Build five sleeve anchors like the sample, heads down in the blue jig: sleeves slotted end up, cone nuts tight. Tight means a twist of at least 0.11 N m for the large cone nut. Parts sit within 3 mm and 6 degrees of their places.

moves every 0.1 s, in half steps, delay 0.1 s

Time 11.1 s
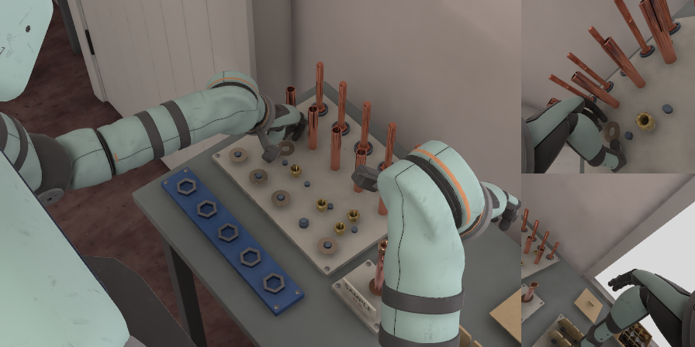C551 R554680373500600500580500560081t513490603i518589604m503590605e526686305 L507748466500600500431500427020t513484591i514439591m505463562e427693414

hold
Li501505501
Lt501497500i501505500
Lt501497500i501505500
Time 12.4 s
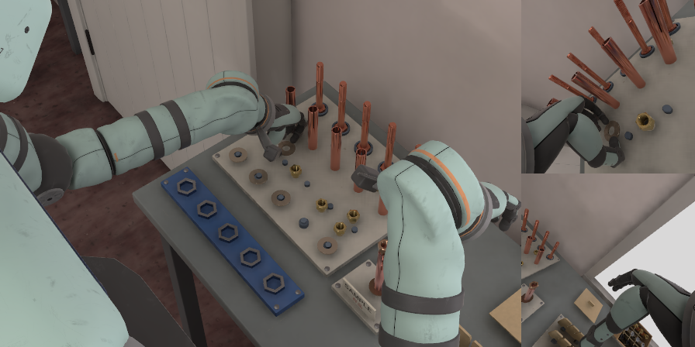C551 R554680372500600500580500560081t513490603i518589604m503590605e526686305 L507748466500600500431500427014t514480591i514444592m505463557e427693414

L499472498
L499450498
L497428499500502500500e491496509
L499412498500504500500
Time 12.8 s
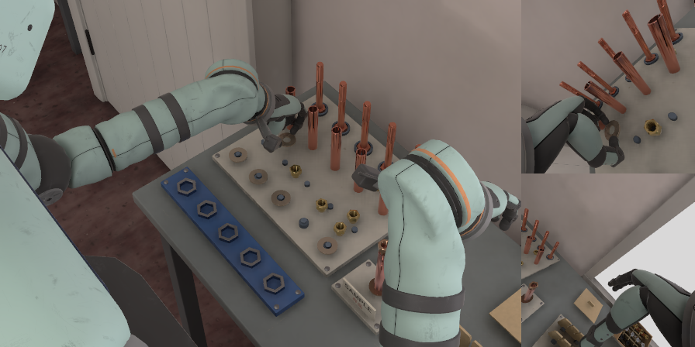C551 R554680373500600500580500560081t513490603i518589604m503590605e526686305 L507741466500600500431500427013t514480591i514444592m505463555e426694413

L500406496500514500500
L500410491500526500500
L502418483500534500500
L504426470500538500500
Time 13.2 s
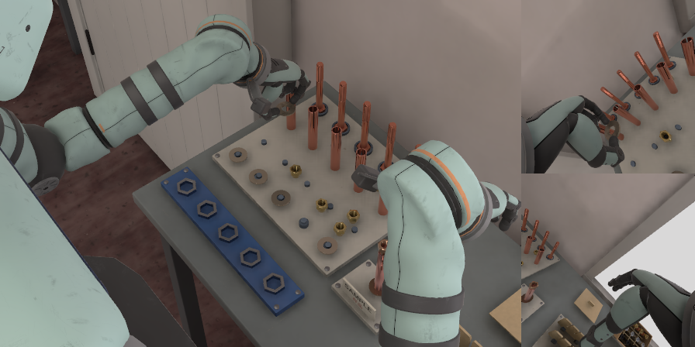C551 R554680373500600500580500560081t513490603i518589604m503590605e526686305 L507721464500600500422500438013t514480591i514444592m505463555e425692417

L506444453500538500500
L508470436500536500500
L512500427498536501500
L512526427498538501500
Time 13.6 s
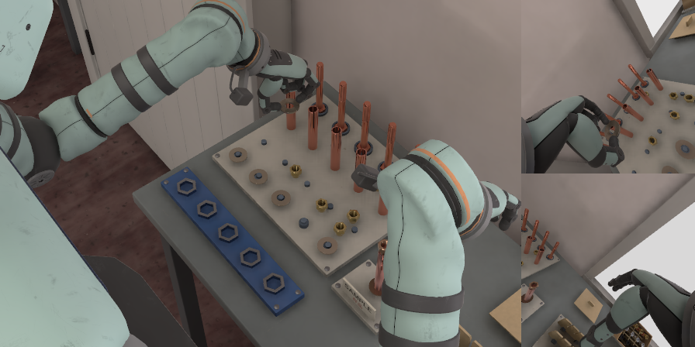C551 R554680373500600500580500560081t513490603i518589604m503590605e526686305 L509712453500600501408500462013t514480591i514444592m505463555e423691419

L509542431498538501500
L509550438499536498500
L507556443499536498500
L506558446500538500500
